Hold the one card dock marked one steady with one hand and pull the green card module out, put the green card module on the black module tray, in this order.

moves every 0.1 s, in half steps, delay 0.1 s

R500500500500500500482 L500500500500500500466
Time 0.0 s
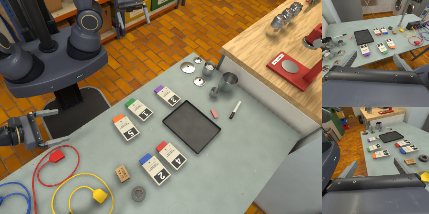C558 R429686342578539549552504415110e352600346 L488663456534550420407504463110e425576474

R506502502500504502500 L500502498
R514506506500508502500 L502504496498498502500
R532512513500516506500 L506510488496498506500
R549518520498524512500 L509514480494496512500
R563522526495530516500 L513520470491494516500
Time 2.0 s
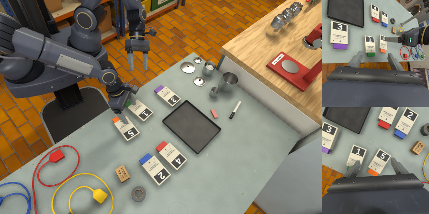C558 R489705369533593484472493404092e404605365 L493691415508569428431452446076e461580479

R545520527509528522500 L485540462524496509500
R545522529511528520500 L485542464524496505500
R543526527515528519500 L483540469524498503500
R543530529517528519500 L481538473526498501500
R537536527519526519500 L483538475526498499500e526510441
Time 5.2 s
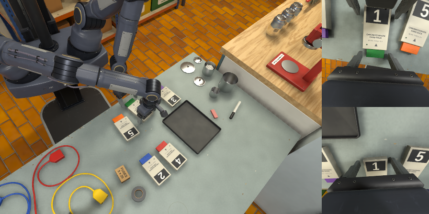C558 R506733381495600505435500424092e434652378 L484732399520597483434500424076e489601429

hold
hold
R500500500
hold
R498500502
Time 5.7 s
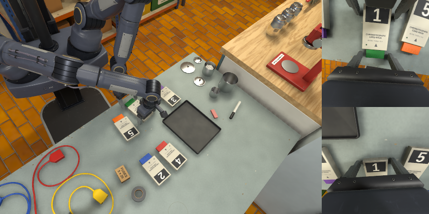C558 R506734381495600505435500424092e434653379 L484733399520597483434500424076e490603429

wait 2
R498500500500500500460 L498500500500500500460
R498500500500500500460 L498500500500500500460
R498500500500500500460 L498500502500500500460
hold
R498500502500500500460
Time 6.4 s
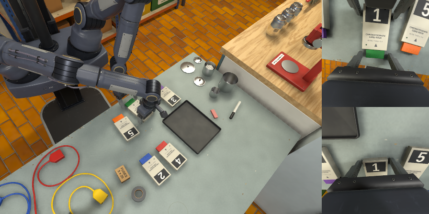C558 R506734381495600505435500424079e434653379 L484733399520597483434500424075e490603429

R498500502500500500490 L500500500500500500460
R498500502500500500490 L498500500500500500490
R498500502500500500490 L498500500500500498490
L498500500500500498490
L496500502
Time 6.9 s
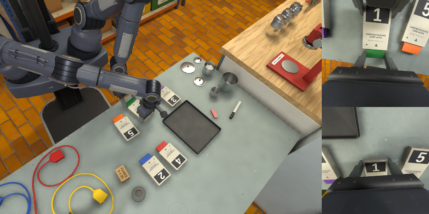C558 R506734381495600505435500424070e434653379 L484733399520597483435501424053e490603429

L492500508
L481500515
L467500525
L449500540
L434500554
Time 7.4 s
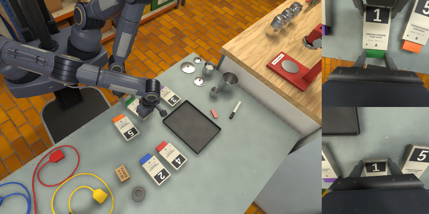C558 R505734383494600506435500424070e434652378 L482733401522596483435501424053e491604429

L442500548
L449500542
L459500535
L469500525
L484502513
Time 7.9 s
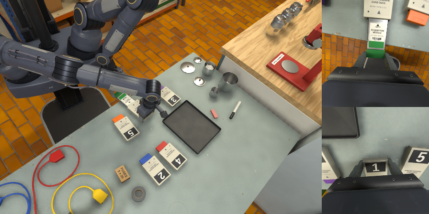C558 R506734381495600505435500424070e434653379 L467733413521596483435501424053e494609427

hold
L498500502
hold
R500500500498500500522
hold
hold
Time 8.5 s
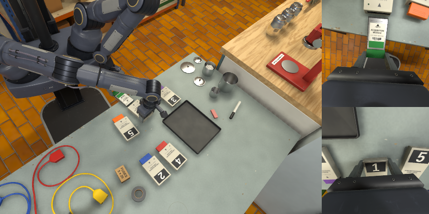C558 R506734381494600505435500424070e434653379 L466733415520597484435501424053e495610426

R498500500
hold
hold
R498496502
R498484502
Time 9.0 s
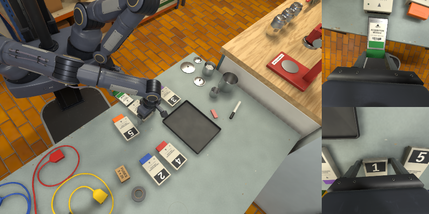C558 R506734381495600504435500424092e434653379 L466733415520597484435501424053e495610426

R496466500500500498500 L498498500
R486442490500498496500 L498488500
R471428477496494494500 L502476500
R455436463492490488500 L514462496
R442456450489484484500e434398440 L526452491
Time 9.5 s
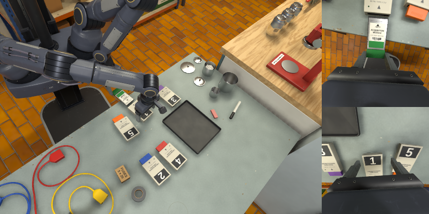C558 R503722379497600503436501423092e430641373 L466730415520597483434501424053e493606428

R430468440487480480500 L549454480
R422476437485480477500 L575466470
R418482435485480477500 L595478461500502500500
R420482437487478478500 L603488457
R436486450489482484500 L603494457498504500500
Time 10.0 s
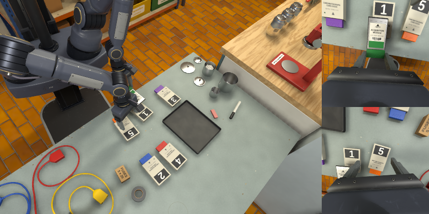C558 R484713363518598491451501413092e408615357 L482720408520597483434501425053e483591443

R459490471492488490500 L599498461
R478496485496494494500 L605498461500502498500
R492500494 L599498461500504498500
L601498461
L603498459500502500500
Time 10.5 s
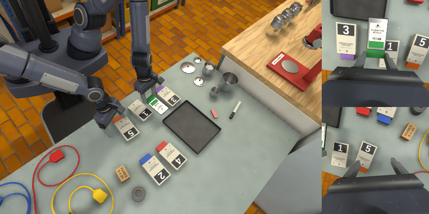C558 R474711354529595487460500408092e396608353 L511720397519596482432500426053e490596446

R498500502 L601498459500504500500
L601498459
L597504461
L595514461498502498500
L579534469
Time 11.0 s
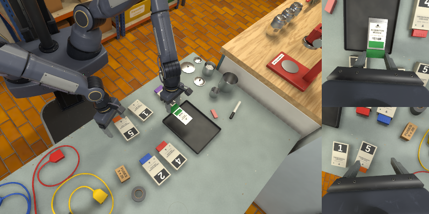C558 R474711354529595487460500408092e396608353 L539720385518597482431500428053e504610448

L555558478500502498500
L526558489
L508542496
L500524500
L498512500
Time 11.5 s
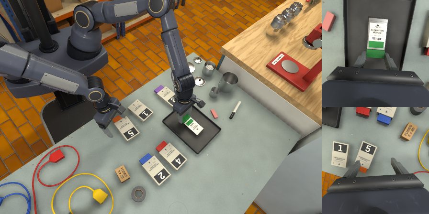C558 R474711354529595487460500408092e396608353 L553732380519597482430500429053e512625443

hold
hold
L498500502500500500525
hold
hold
hold
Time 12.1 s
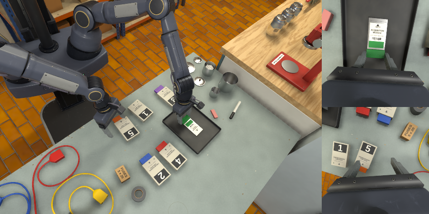C558 R474711354529595487460500408092e396608353 L553734380519597482430500429056e512626442

L498500500
hold
hold
L496486502
L494464504
L490434508
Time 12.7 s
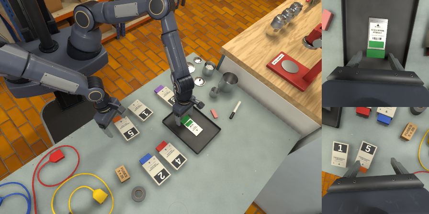C558 R474711354528595487460500408092e396608353 L552733380519597482430500429078e512626443

L486408514
L485412516
L488430514
L492462508
L494484504
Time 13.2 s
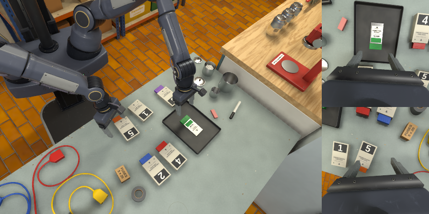C558 R474711354528595487460500408092e396608353 L550713383519596482430500429078e506612450

hold
hold
hold
hold
hold
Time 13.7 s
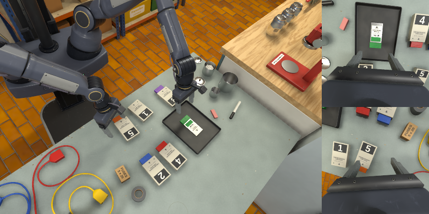C558 R474711354528595487460500408092e396608353 L549711383519597482430500429078e505611451

hold
hold
hold
hold
hold
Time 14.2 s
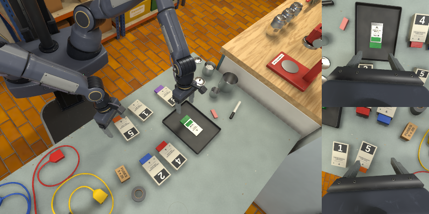C558 R474711354528595487460500408092e396608353 L549711383519597482430500429078e505611451

done
